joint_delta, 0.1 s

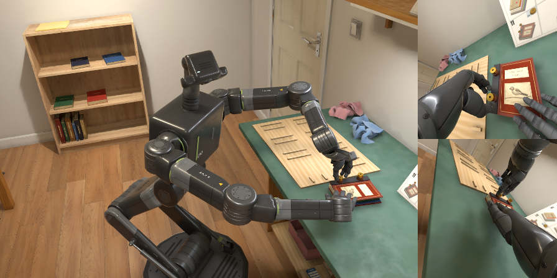R joints 91 13 -91 46 135 -64 -78, 613 14 -6, -2 23 -97, -10 97 23, 30, tips 55 104 74, 27 144 97, 4 153 102, -18 145 97, -40 123 85. L joints 107 24 -99 85 67 -106 125, 587 175 61, 1 0 -100, -39 -92 0, 27, tips 15 -26 124, 24 -68 125, 6 -68 125, -10 -40 66, -22 -39 60. Torso joints 180. Base. Camera 758 -1066 955, -44 74 -51, 88 48 -6

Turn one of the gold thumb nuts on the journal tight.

R506490480493482497516485t501500500i500500500m500478518r500500500l500500500 L524461457434576484580499t500500500i500500500m500501500r500500500l500500500
